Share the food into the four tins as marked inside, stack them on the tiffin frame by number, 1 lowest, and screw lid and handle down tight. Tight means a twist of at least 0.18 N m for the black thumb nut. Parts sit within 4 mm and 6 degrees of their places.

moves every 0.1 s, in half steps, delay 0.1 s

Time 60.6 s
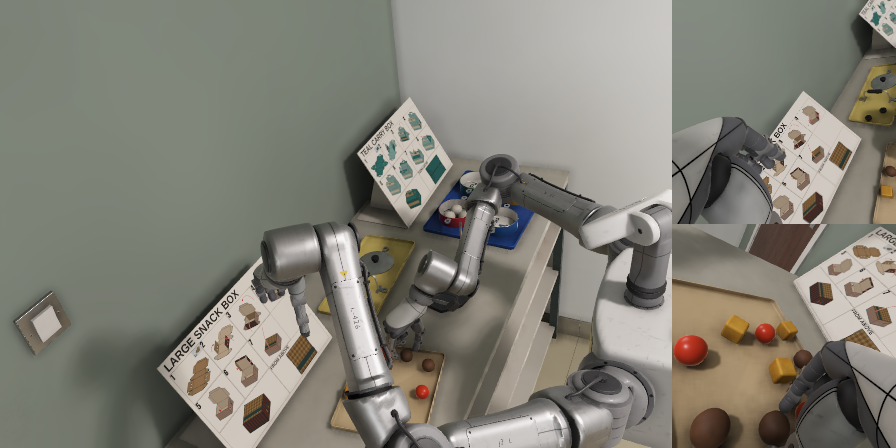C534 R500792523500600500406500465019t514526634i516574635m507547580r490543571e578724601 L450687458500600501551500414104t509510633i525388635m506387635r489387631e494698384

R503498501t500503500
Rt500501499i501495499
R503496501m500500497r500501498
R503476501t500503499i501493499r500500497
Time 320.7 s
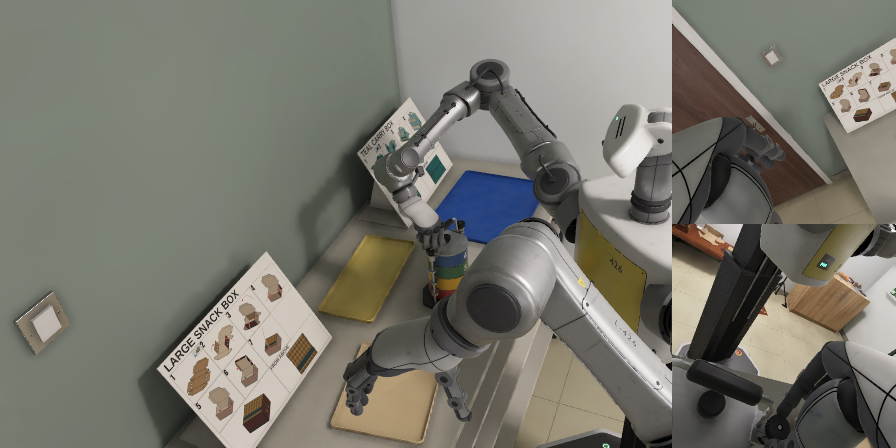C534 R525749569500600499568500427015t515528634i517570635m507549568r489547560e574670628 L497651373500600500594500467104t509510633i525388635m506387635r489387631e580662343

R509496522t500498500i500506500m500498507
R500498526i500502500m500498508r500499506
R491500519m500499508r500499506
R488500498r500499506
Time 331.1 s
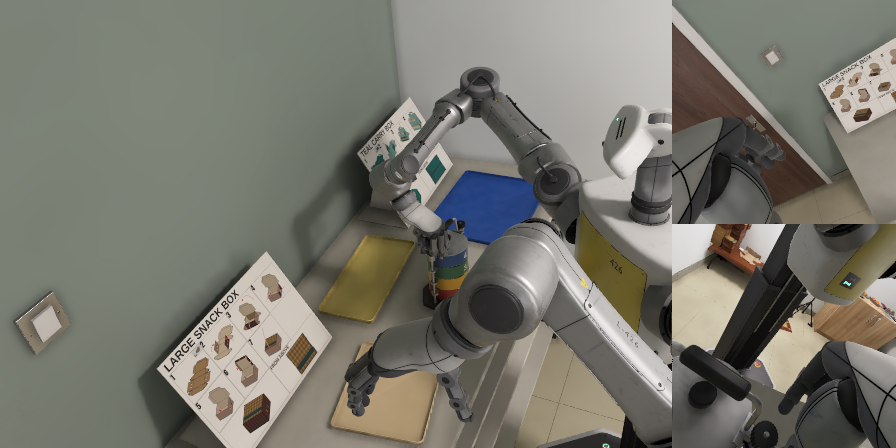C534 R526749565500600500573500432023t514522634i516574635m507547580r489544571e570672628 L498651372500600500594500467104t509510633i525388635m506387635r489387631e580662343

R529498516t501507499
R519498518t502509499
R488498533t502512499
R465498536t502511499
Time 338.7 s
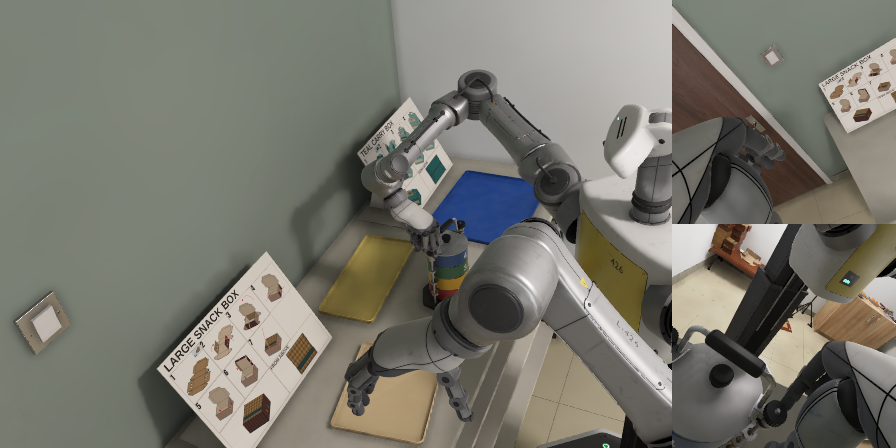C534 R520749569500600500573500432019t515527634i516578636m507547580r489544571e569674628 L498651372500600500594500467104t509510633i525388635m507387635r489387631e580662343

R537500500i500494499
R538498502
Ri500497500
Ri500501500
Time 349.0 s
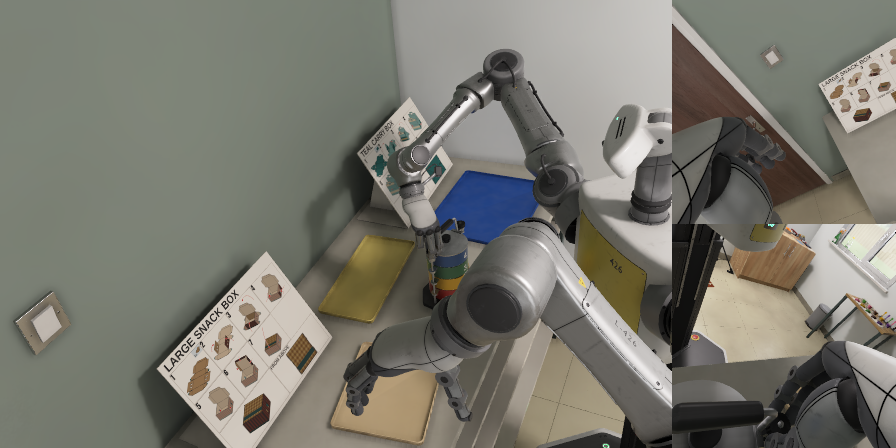C534 R524750569500600500520500402016t516534634i527566635m506567635r489546561e586663628 L497651373500600500594500467104t509510633i525388635m507387635r489387631e580662343

R502498499500468500500t500499500i501500500m499500500
R502498499500446500500i501500500m500501500
R502498499500428500500i500501500
R502498499500418500500t500500499m500501500
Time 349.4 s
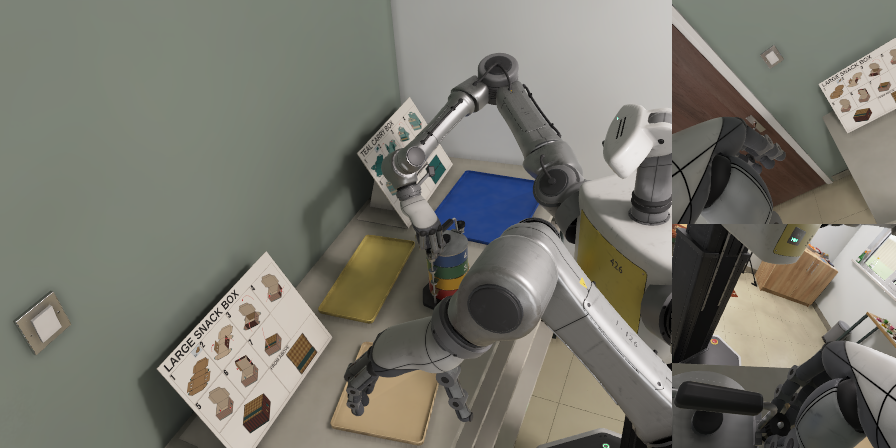C534 R524750569500600500541500409020t516532634i527567635m506568636r489546562e581666629 L498651372500600500594500467104t509510633i525388635m507387635r489387631e580662343

R500498500500416500500t500498500i500503500m500503500
R502500499502416499500t499496500i500505500m500505499r500499503
R501500497502420499500i499504500r500499505e431532486
R501498497502448499500i499503500m500502500r500498507
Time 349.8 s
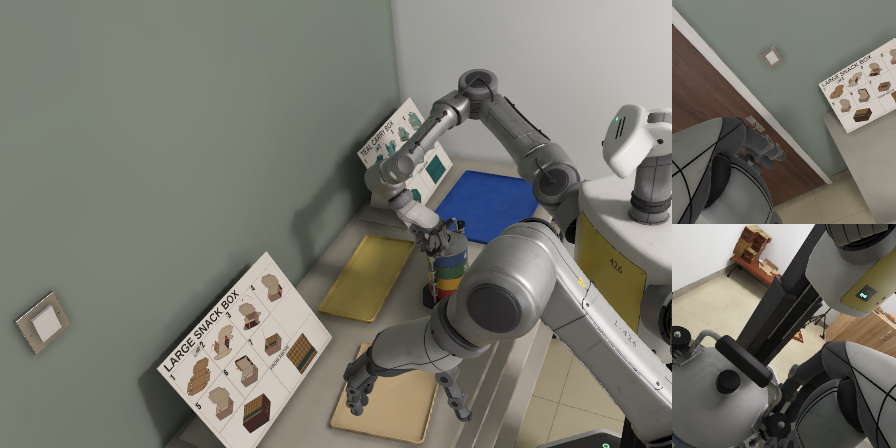C534 R524750569500600500589500454027t515529634i527571635m506572635r489545564e565676627 L497651373500600500594500467104t509510633i525388635m507387635r489387631e580662343

Ri499501500
Rr500499504
hold
R503500501t500501500i500498500m500498500
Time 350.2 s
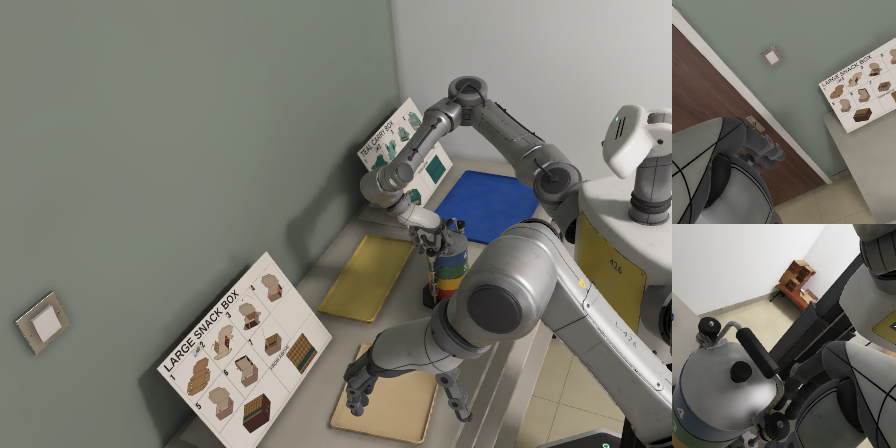C534 R524750569500600500595500468029t515528634i526573635m506574635r489543570e563676626 L498651372500600500594500467104t509510633i525388635m506387635r489387631e580662343

R503500501500502500500t501504501i500494500m500495500r500500501
R502500499500504500500t501508501m500492500
R502498499500506500500t502509500i500494500m500495500
R502498499500510500500t501505500i500499500
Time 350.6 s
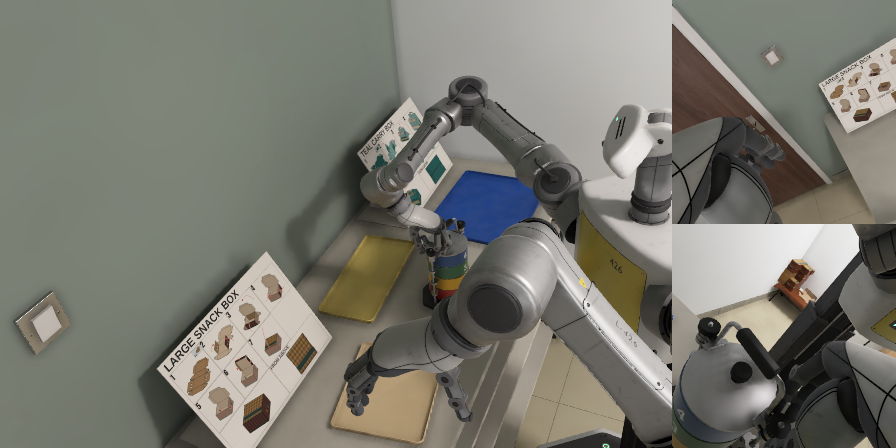C534 R524750569500600500594500466020t515532635i526568636m506568636r489543571e563676626 L498651372500600500594500467104t509510633i525388635m506387635r489387631e580662343

R503498501500518500500t501510496i499494498m500495497r500500499
R503498501501530502500t502520493i498489496m500490495r500500497
R503498501501556502500t503529488i497485495m500486493
R504498500498582501500t503528489i497486495r500500497
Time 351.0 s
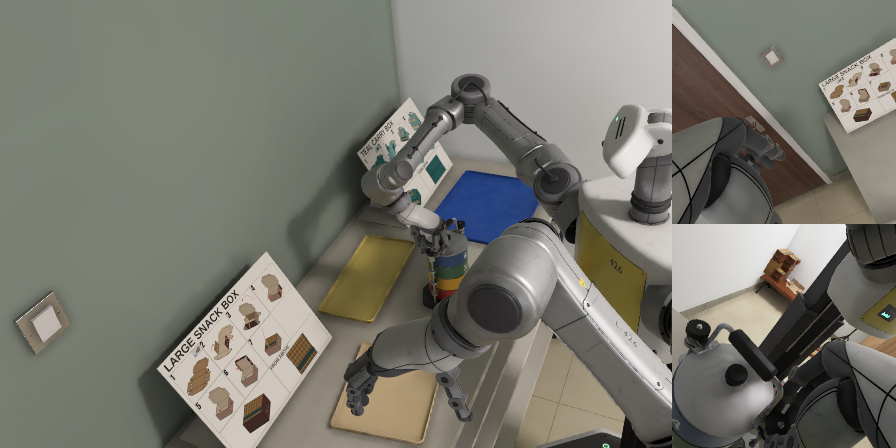C534 R524750569500600500589500455018t516533634i526567635m506568635r489543570e565675627 L497651372500600500594500467104t509510633i525388635m506387635r489387631e580662343

R504498500498596501500t503527489r500500497
R502496499500592500500t503527489r500500497
R502496499500560500500t503527489r500500497
R502496499499524503500t503527490r500501497
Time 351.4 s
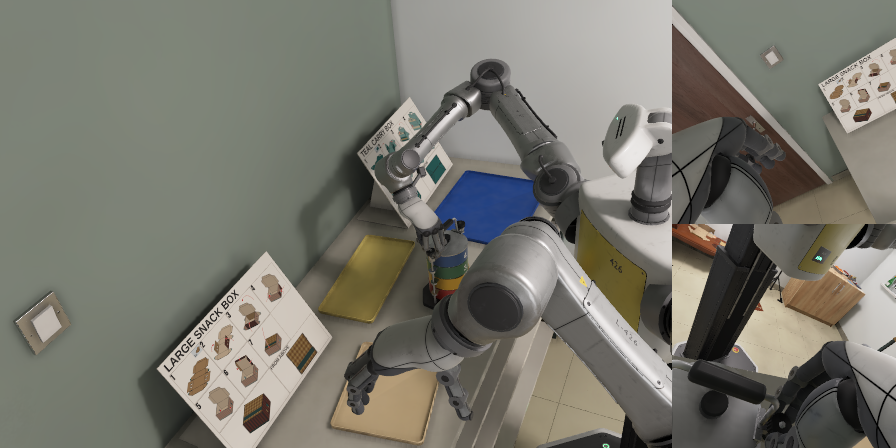C534 R525750569501600501546500411016t516534634i526566635m507568635r489543566e579668629 L498651373500600500594500467104t509510633i525388635m507387635r489387631e580662343

Rt503527490r500501497
Rt503527490r500501497
R501498497500502500500t503527490
R501498497500514500500t503527490r500501498
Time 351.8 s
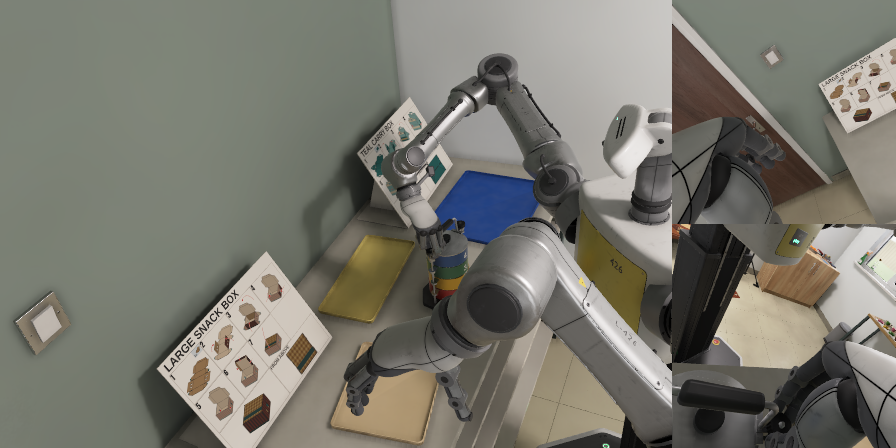C534 R525750569500600500536500407016t516534634i526566635m507568635r489545562e583666629 L497651373500600500594500467104t509510633i525388635m506387635r489387631e580662343

R502498499500526500500t503527490i498488496
R502496499500520500500t503527490r500502499
Rt503527490
Rt503527490
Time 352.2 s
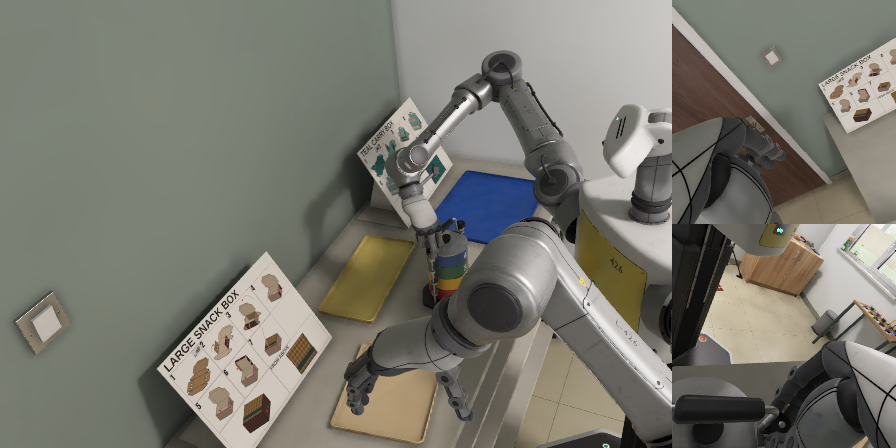C534 R525750569500600500525500403016t516534634i527566635m507568635r489546561e585664628 L498651373500600500594500467104t509510633i525388635m507387635r489387631e580662343

R502498499501502502500t503527490
Rt503527490
Rt503527490
R502498499500498500500t502520493i497491497m499489496
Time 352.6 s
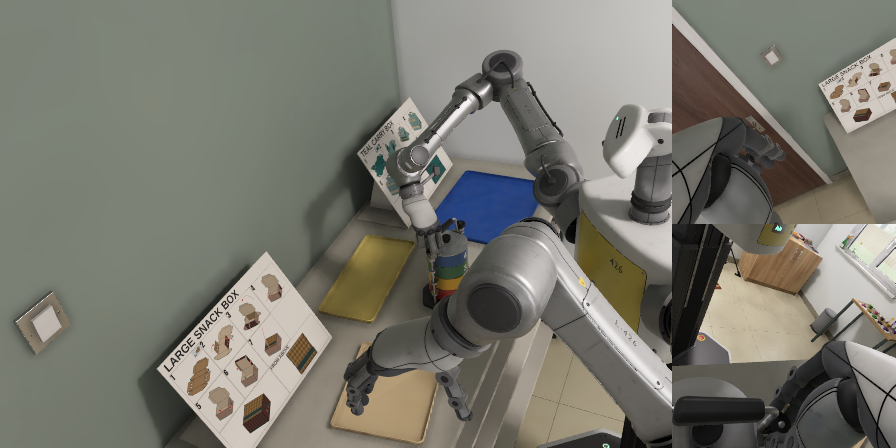C534 R525750569500600500524501403016t516534634i527566635m507568635r489547560e586664628 L498651373500600500594500467104t509510633i525388635m507387635r489387631e580662343

R502498499500486500500t501507498i499497499m500496499
R502498499500468500500t500499500i500501500m500501500
R500498500500446500500
R500498500500430500500i500501500
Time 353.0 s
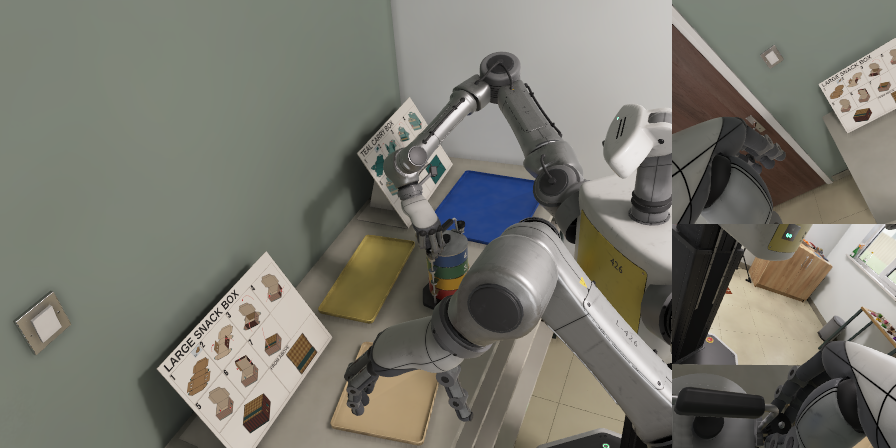C534 R525750569500600500539500408020t516533634i527567635m507569635r489547560e580667629 L498651372500600500594500467104t509510633i525388635m507387635r489387631e580662343

R501498497500424500500t500500499m500501500
R502498499500422500500t500498500i500502500m500503500
R502498499502420499500t499495500i500505500m500505500r500499503
R502500499502424499500i499505500m500503500r500499506
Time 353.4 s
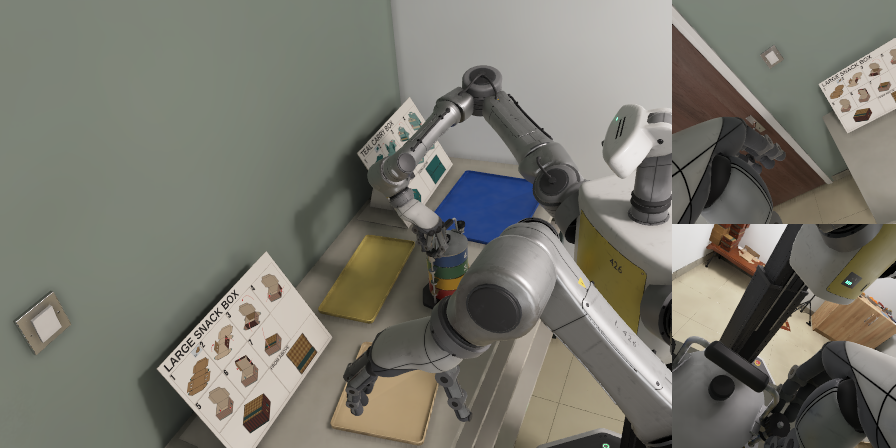C534 R524750569499600499582500442023t515531634i527569636m507572635r489547560e568675628 L497651373500600500594500467104t509510633i525388635m506387635r489387631e580662343

R502500499502452499500t500498500i499503500r500499506
R502500499502482499500r500499506
R504498498r500498505
hold
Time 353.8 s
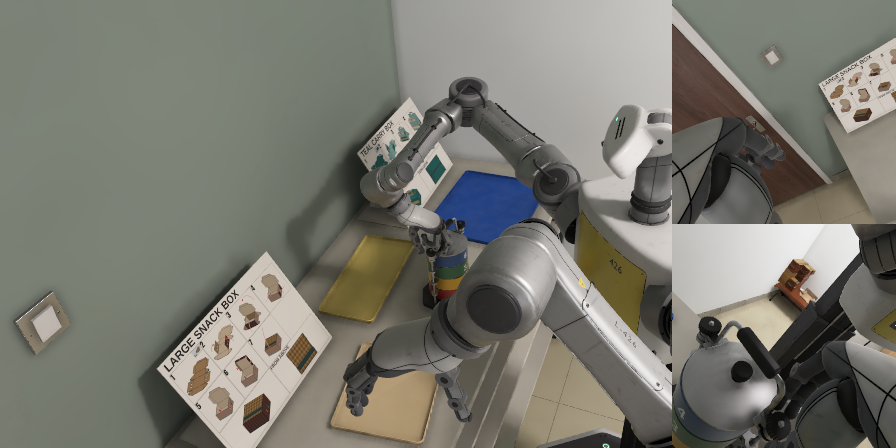C534 R524750569500600500595500468029t515528634i526573636m507574635r489545567e563677627 L497651372500600500594500467104t509510633i525388635m506387635r489387631e580662343

R503498501500500500500r500499502
hold
Rt500503500i500496500m499496500r500500501
R504498498500504500500t501506500i500492500m499493500
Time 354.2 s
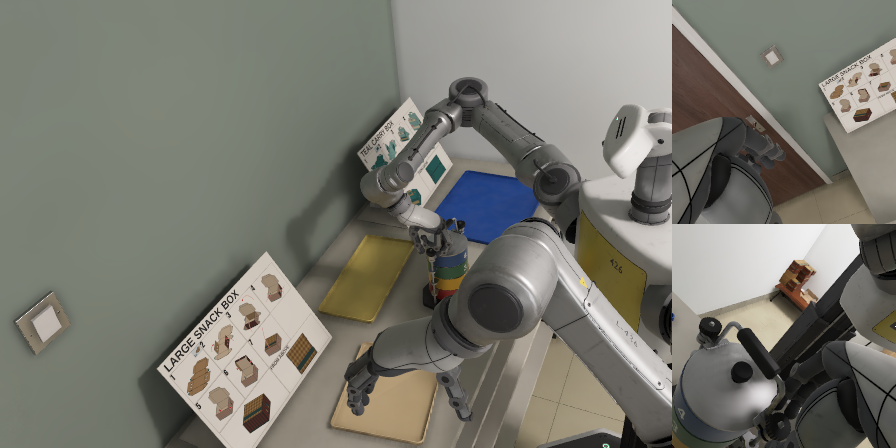C534 R524750569500600500595500468029t515528634i526573636m507574635r489543571e563678627 L498651372500600500594500467104t509510633i525388635m506387635r489387631e580662343

R504498498500506500500t501509500i500494500
R503498501500508500500t501504500i500494500m500495500
R503500501500514500500t500503499i499496499m500498499
R502500499500522500500t501514495i498491497m500493496r500500497
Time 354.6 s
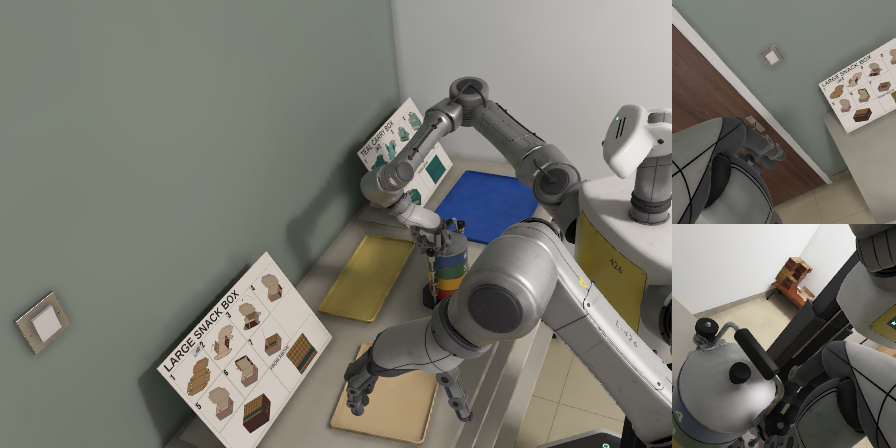C534 R524750569500600500593500464020t515532635i526567636m507568636r489544571e564677627 L498651372500600500594500467104t509510633i525388635m506387635r489387631e580662343

R503500501500540500500t502525491i497487495m500488494
R503498501501570502500t503528489i497486495m499487494r500500497
R503498501501590502500t503527490m499488495r500500497
R502498499499596503500t502526490r500500497
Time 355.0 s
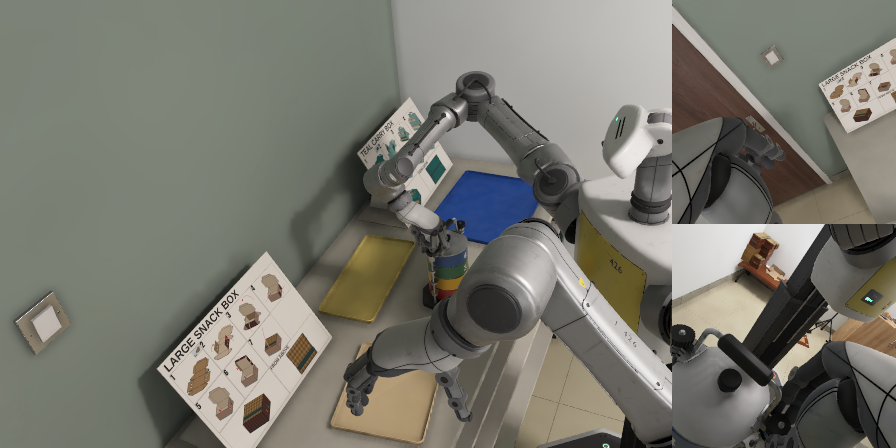C534 R524750569500600501579500438017t516534634i526566635m507567635r489544569e570674628 L497651373500600500594500467104t509510633i525388635m507387635r489387631e580662343

R502496499498576501500t502526490r500500497
R502496499498540501500t502526490m500487495r500501497
Rt502526490r500501497
R499498498t502526490r500501497
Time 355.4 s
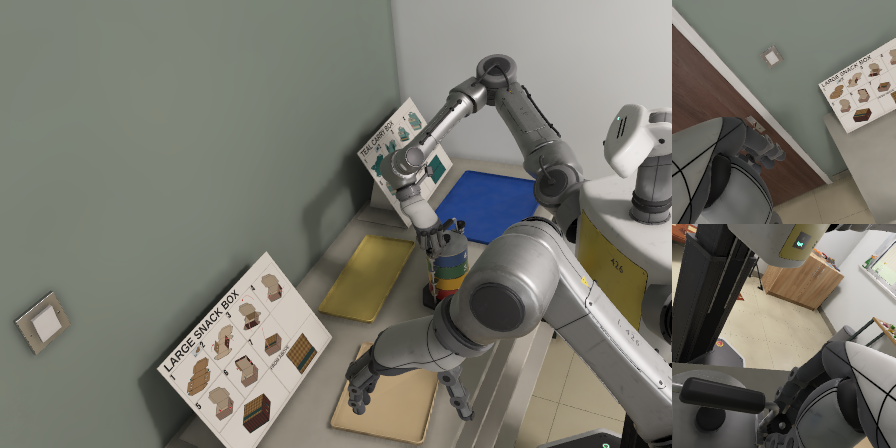C534 R525750569500600500538500408016t516534634i526565635m506567635r489544565e582666628 L498651373500600500594500467104t509510633i525388635m507387635r489387631e580662343

Rt502526490r500501497
R502498499500508500500t502526490
R502498499500522500500t502526490r500501499
R502498499501524502500t502526490r500501499
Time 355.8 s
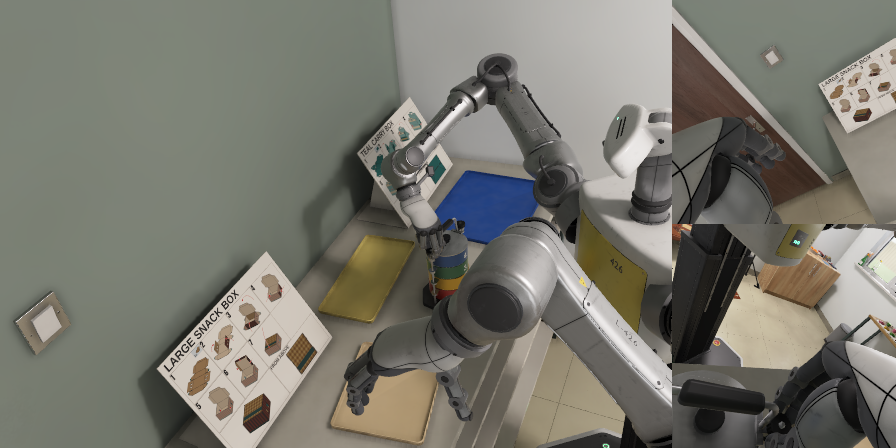C534 R525750569500600500536500407016t516534634i526565635m507568635r489545561e582666628 L498651373500600500594500467104t509510633i525388635m507387635r489387631e580662343

R502498499501514502500t502526490
Rt502526490i498488495
Rt502526490
Rt502526490
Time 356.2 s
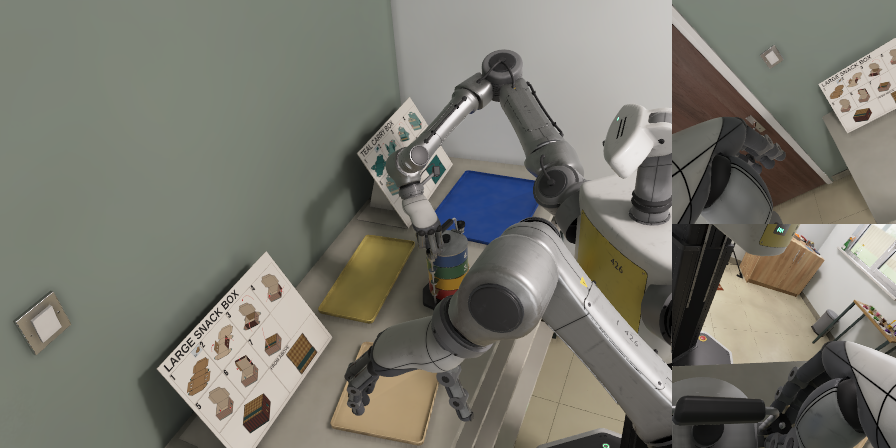C534 R525750569500600500526500403016t516534634i526565635m507568635r489546560e585664628 L498651373500600500594500467104t509510633i525388635m506387635r489387631e580662343

R500498500500494500500t501513496i498494498m500493497
R500498500500478500500t500499500i499500500m500499500
R500498500500458500500i499500500m500501500
R499498498500438500500t500499500i499500500
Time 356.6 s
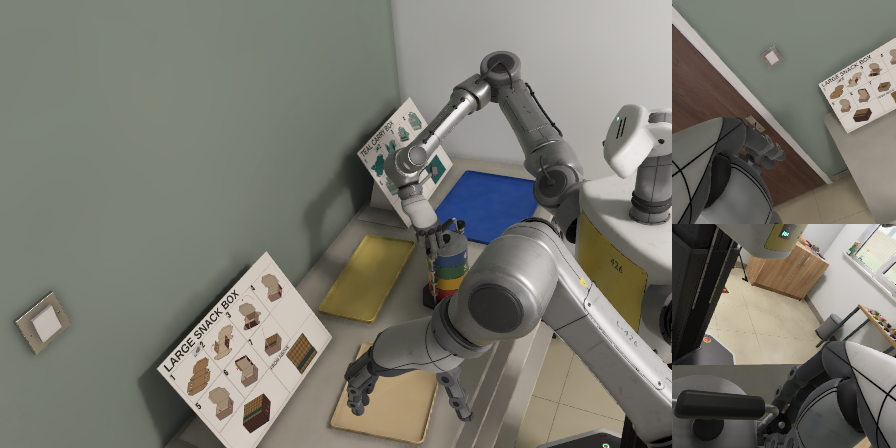C534 R525750569500600500536500407019t516533634i526567635m507568635r489546560e581666628 L498651372500600500594500467104t509510633i525388635m506387635r489387631e580662343

R499498498500426500500i500500499m500501500
R502500499500420500500t500499500i500500499m500501500
R502498499500418500500t499496500i500503500m500505500r500500501e431534490
R502498499502418499500t499495500i500506500m500504500r500498505
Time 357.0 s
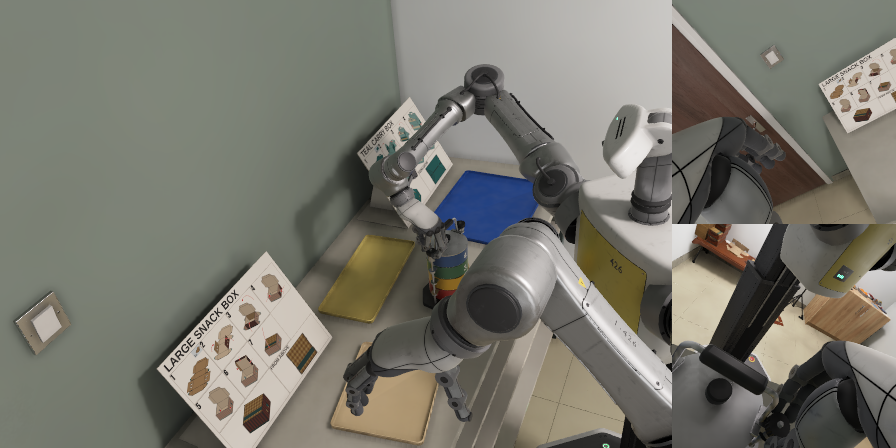C534 R524750569500600499578500437022t515531634i526568635m507570635r489546560e569674628 L497651373500600500594500467104t509510633i525388635m507387635r489387631e580662343

R502498499503436501500t500497500r500497507
R504500498502466499500i500502500r500497507
R504498500t500501500r500499506
hold
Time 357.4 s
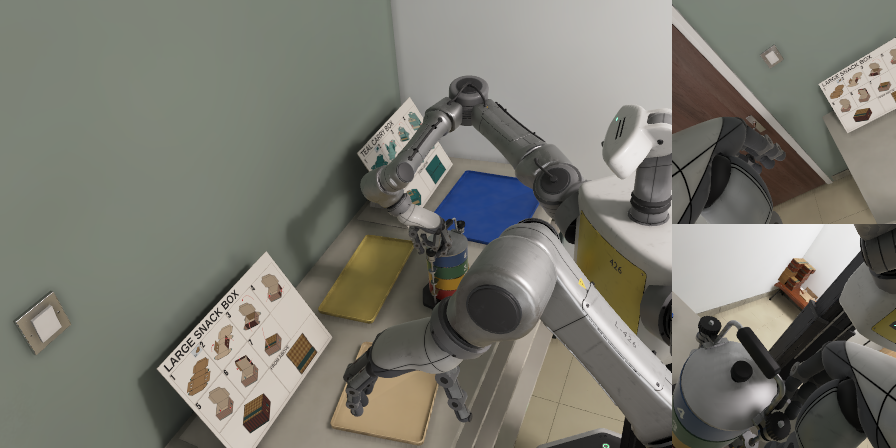C534 R524750569500600500595500469030t515527634i526574635m507573636r489543568e562677626 L497651372500600500594500467104t509510633i525388635m506387635r489387631e580662343

R503498501
R502498499500502500500t500502500i500497500m500496500r500500501
R502498499500504500500t501506500i500494500m500493500r500500501
R502498499500506500500t501509500i500491500m500495500
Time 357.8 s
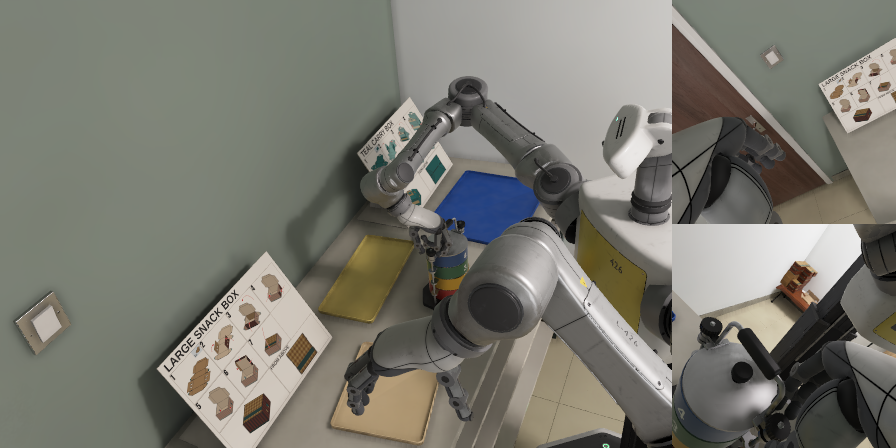C534 R524750569500600500595500468026t515529634i526572635m507571636r489543571e563677626 L498651372500600500594500467104t509510633i525388635m507387635r489387631e580662343

R503498501500508500500t501506500i500495500m500494499
R503500501500512500500t500500499i499499500m500498499
R503500501501520502500t501510497i498495498m500493497r500500499
R503500501501542502500t502521492i498490496m499489495r500500497
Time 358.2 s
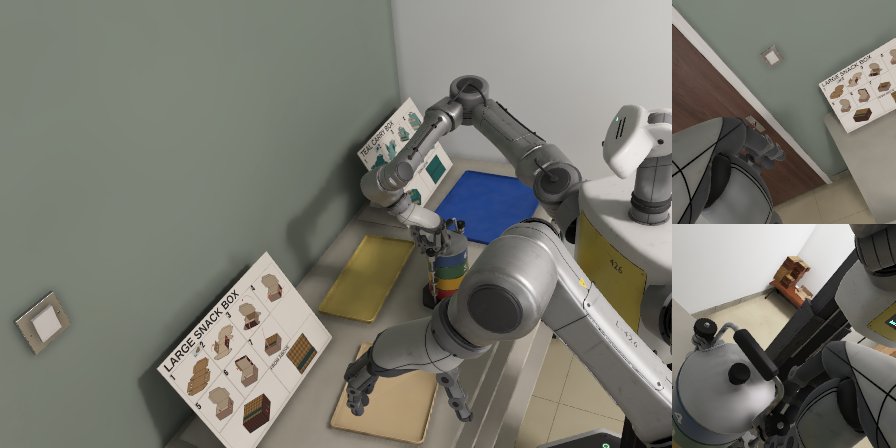C534 R524750569500600500592500461021t515531634i526568636m507568636r489543571e565676627 L498651372500600500594500467104t509510633i525388635m506387635r489387631e580662343

R503498501500572500500t503528490i498487495m499486494
R503498501500592500500t503527490r500500497
R503498501498598501500t502526490r500500497
R502498499499578503500t502526490m499486494r500500497
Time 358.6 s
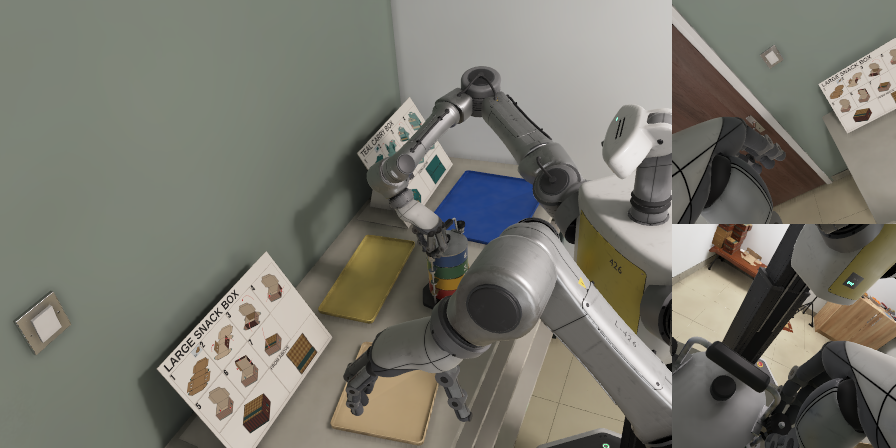C534 R524750569500600501560500420016t516534633i526566635m507567635r489543568e578669629 L497651373500600500594500467104t509510633i525388635m506387635r489387631e580662343

R502496499498540501500t502526491r500500497
Rt502526491r500501497
Rt502526490i498491497r500501497
R499498498501500502500t502526490m500485493r500501497
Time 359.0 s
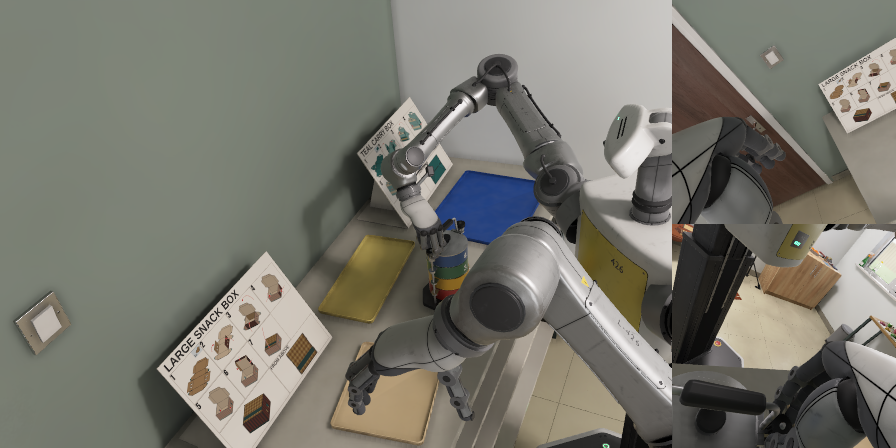C534 R525750570501600500538500407016t516534634i526565634m506568636r489544564e582666629 L498651373500600500594500467104t509510633i525388635m507387635r489387631e579662343

Rt502526490i498490497r500501498
Rt502525490r500501498
R499498498500502500500t502525490m499484493r500502499
R499498498500514500500t502525490
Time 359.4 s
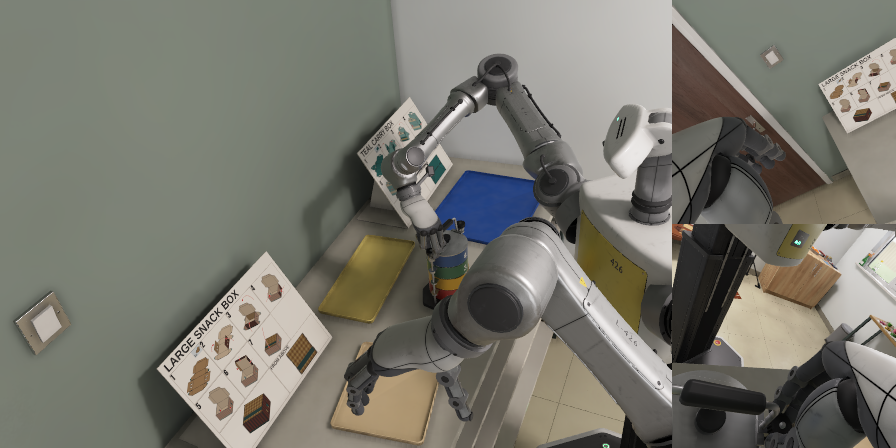C534 R525750570500600500537500407016t516534634i526565635m507568636r489545561e582666629 L498651373500600500594500467104t509510633i525388635m507387635r489387631e579662343

R499498498500526500500t502525490
R501498497501520502500t502525490
Rt502525491
Rt502525491i498492497
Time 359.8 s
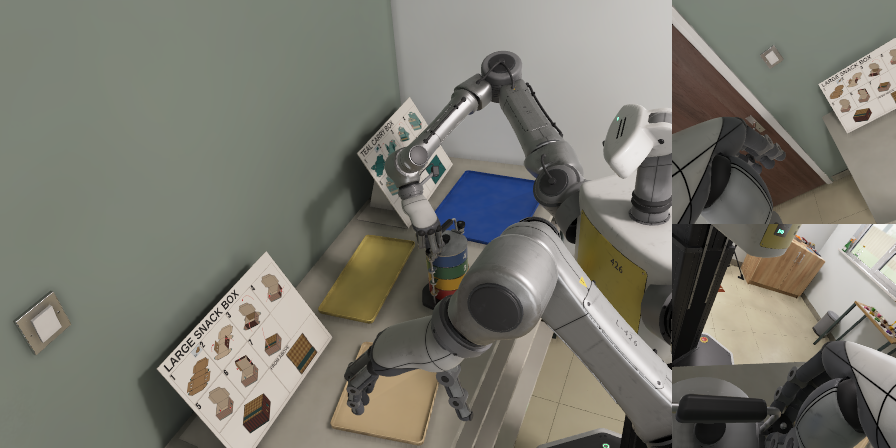C534 R525750569500600500525500403015t516534633i526563635m507568636r489547561e585664628 L498651373500600500594500467104t509510633i525388635m507387635r489387631e579662343

Rt502525490i498493497
R502498499500504500500t502525490
R502498499500514500500t502526490
R502498499500522500500t502525490
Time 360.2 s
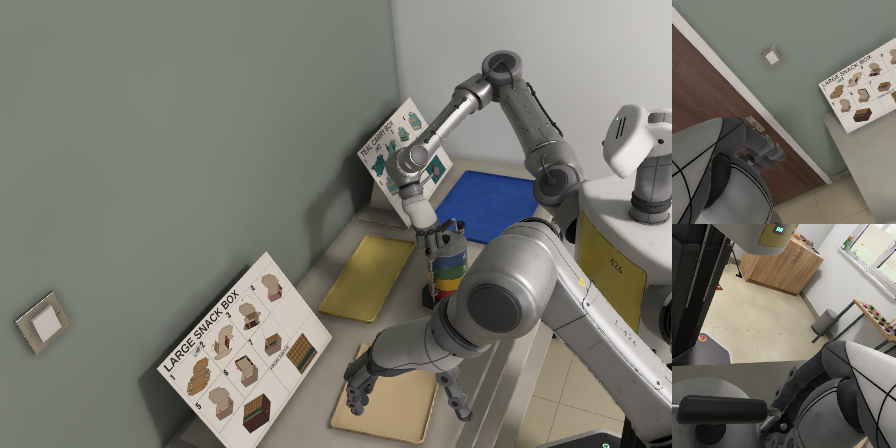C534 R524750569500600500523500403015t516534633i526563634m507568636r489547561e586664628 L497651373500600500594500467104t509510633i525388635m507387635r489387631e579662343

R502498499500516500500t501525490
Rt501525491
Rt501525491
R501498497501502502500t501525491i498494498
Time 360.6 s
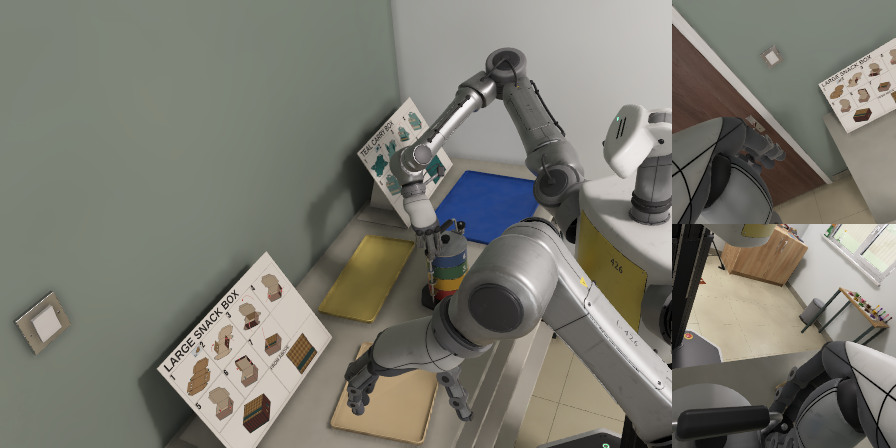C534 R524750570501600500515500401015t516534633i526563634m507569636r489547561e588663628 L498651373500600500594500467104t509510633i525388635m507387635r489387631e580662343

Rt501525490m498483492
Rt501526490
Rt501522492i499495498m499485494
R502496499t500509497i500498499m501494498
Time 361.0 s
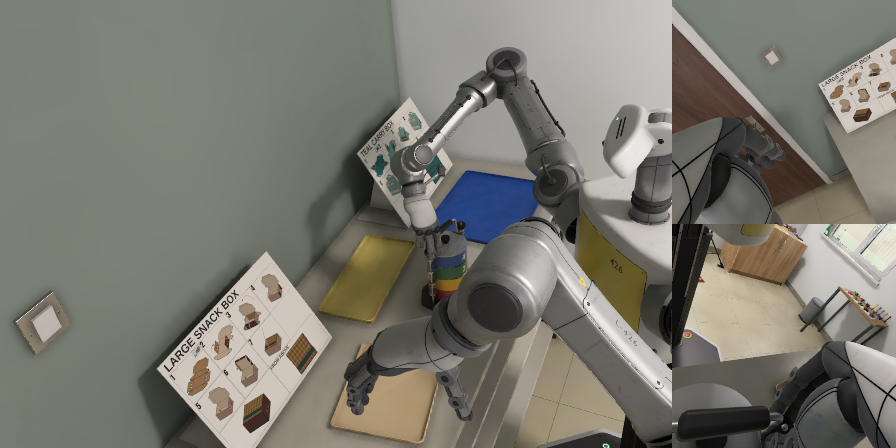C534 R524750569500600500514500401015t516534633i525562634m506568635r489547561e588663628 L498651373500600500594500467104t509510633i525388635m506387635r489387631e579662343

Rt500499500i500501500m501500500
Rm501501500
R504494498i500501500
Rt500500499i500501500m500501500
R503494501t500499500i500503500m500502500
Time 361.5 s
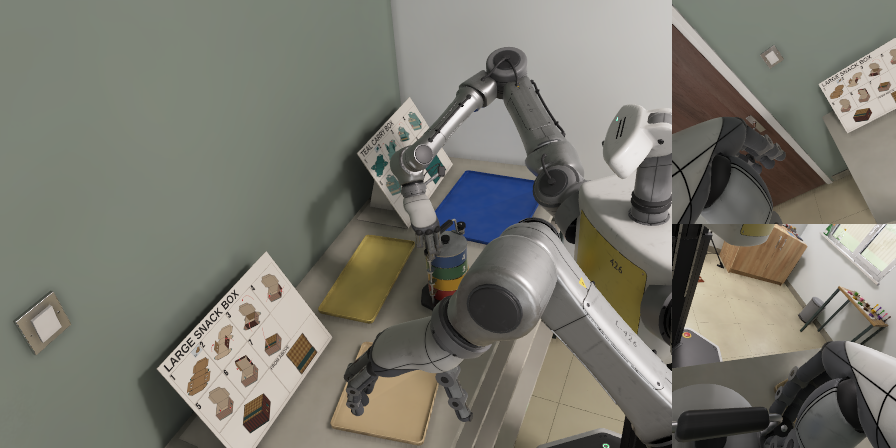C534 R524749569500600501514501401020t515532634i525564634m507570636r489547561e588662628 L498651373500600500594500467104t509510633i525388635m506387635r489387631e580662343

R502490499t499495500i500507501m500506500r500499502
R502482499t499493501i500510501m500506500r500499505
R502466499i500508501r500499506
R502450499i500505500m499501499r500499506
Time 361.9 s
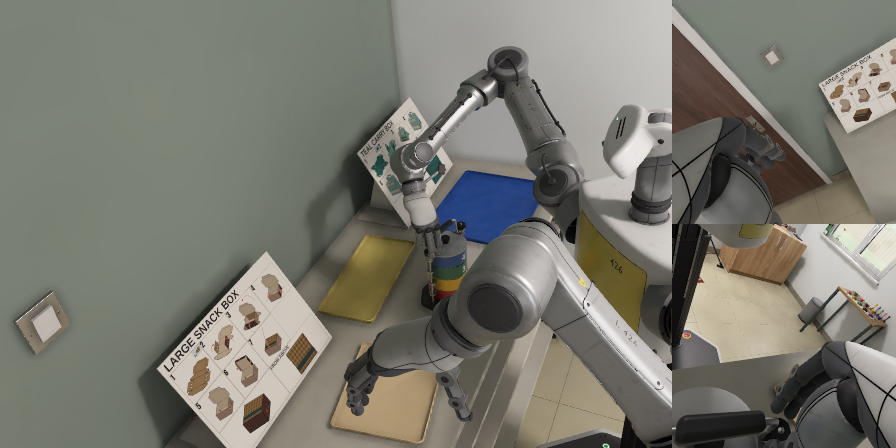C534 R524747569500600501514501401032t515526634i525573635m507576636r489545564e590661628 L497651373500600500594500467104t509510633i525388635m506387635r489387631e580662343

R502440499t500499500r500499505
R503434501r500498504
R503442501i500501500
R502456499
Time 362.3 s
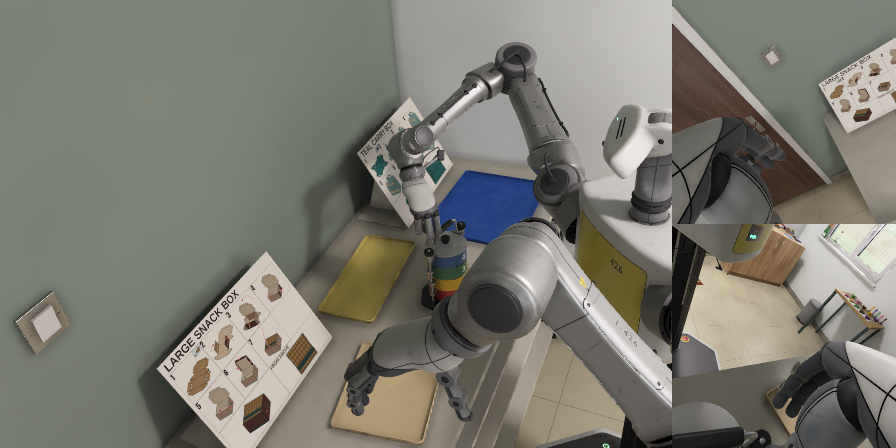C534 R524734569499600501514501401035t514525634i525576635m506576635r489544570e594659627 L498651373500600500594500467104t509510633i525388635m507387635r489387631e580662343

R502474499r500500501
hold
R502498499
hold
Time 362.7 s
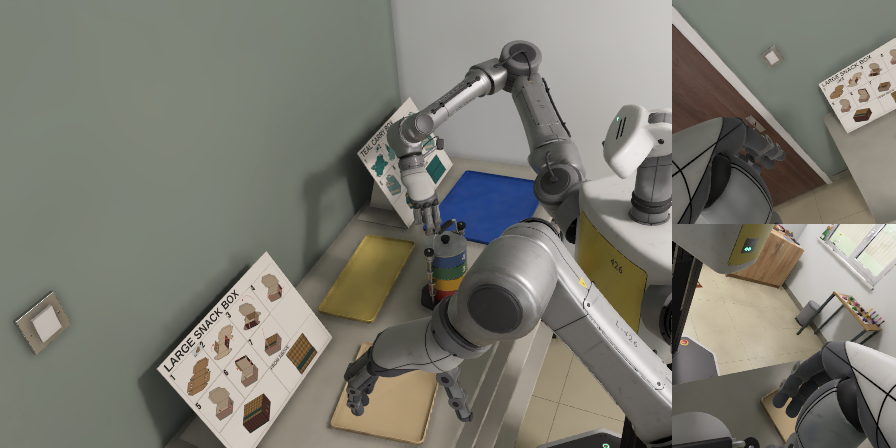C534 R524730569500600501514501401036t514525634i525576635m506576635r489543571e595659627 L498651372500600500594500467104t509510633i525388635m506387635r489387631e580662343

hold
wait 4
B499501499
B494508493
R504498498 B487518482
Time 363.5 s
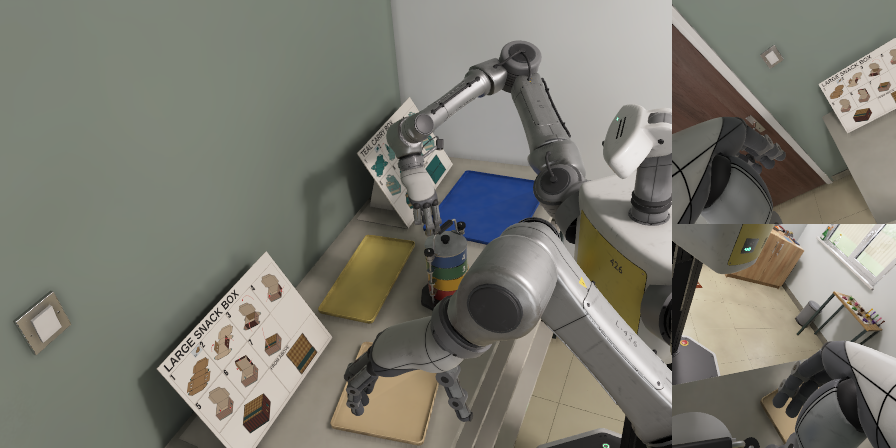C534 R524730569500600501514501401036t514525634i525576635m506576635r489543571e595659627 L497651373500600500594500467104t509510633i525388635m507387635r489387631e580662343

B479529471
B472537463
B467545456
B463550451
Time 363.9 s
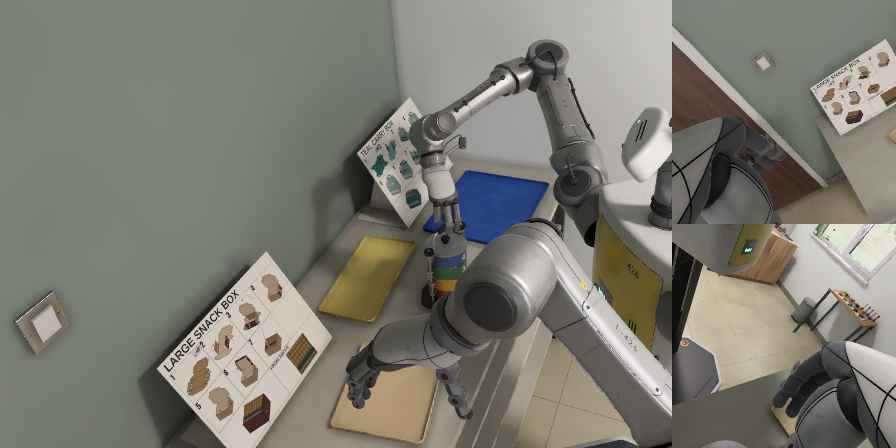C534 R540730568500600500506500400036t514525634i525576635m506576635r489543571e615659620 L499651374500600500592500460104t509510633i525388635m506387635r489387631e579662338

B462553448
B462554447
B464552449
B466547454
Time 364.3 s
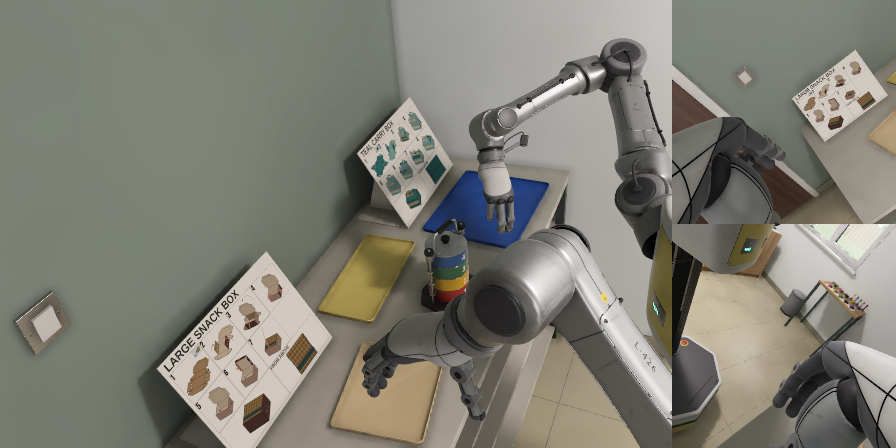C534 R573730561500600500491500400036t514525634i525576635m506576635r489543571e654659602 L503651375500600500585500447104t509510633i525388635m506387635r489387631e576662328

B471540460
B477531469
B484521478
B491511489
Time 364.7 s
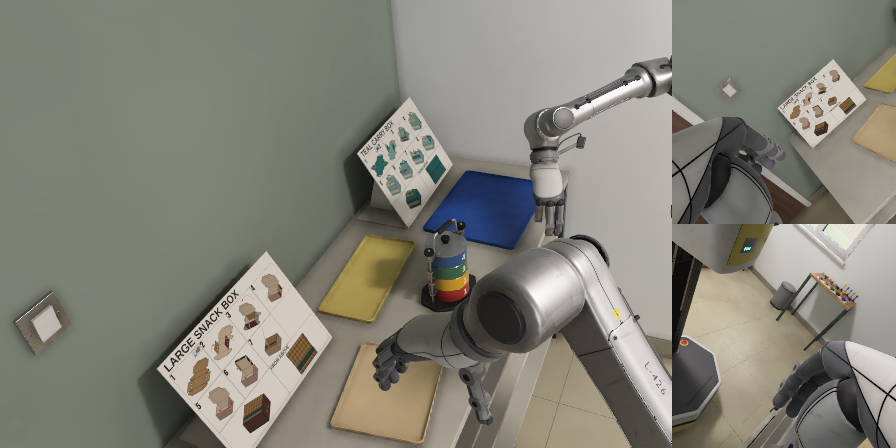C534 R597729551500600501480501402036t514525634i525576635m506576635r489543571e682659583 L506651375500600501578501437104t509510633i525388635m507387635r489387631e573662321

hold
hold
hold
hold
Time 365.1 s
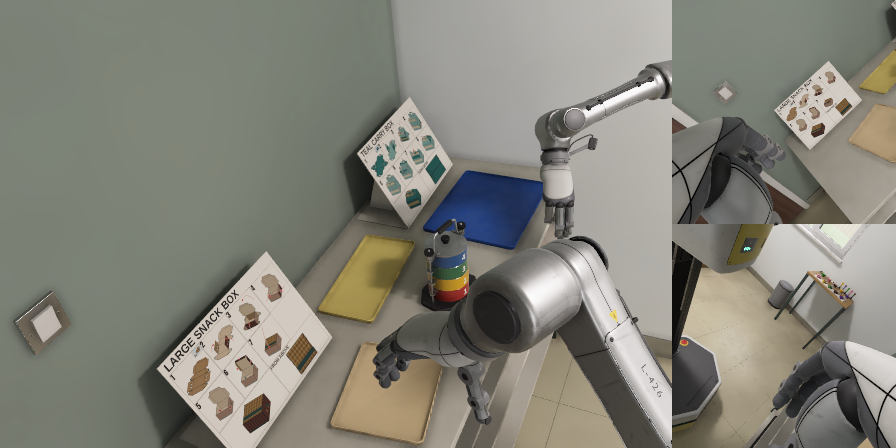C534 R600730551500600501478501403036t514525634i525576635m506576635r489543571e687659580 L506651376500600500576500436104t509510633i525388635m507387635r489387631e572662320

hold
hold
hold
hold
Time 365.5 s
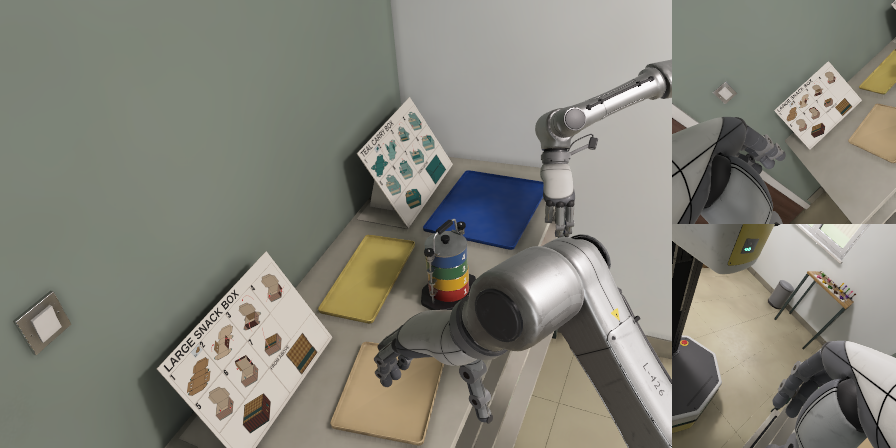C534 R601730550500600501478501403036t514525634i525576635m506576635r489543571e687659580 L506651376500600501576500436104t509510633i525388635m506387635r489387631e572662319

hold
hold
R499480503500504500500t500502500i500499500m500498500
R490464508498508501500t500504499m500499500
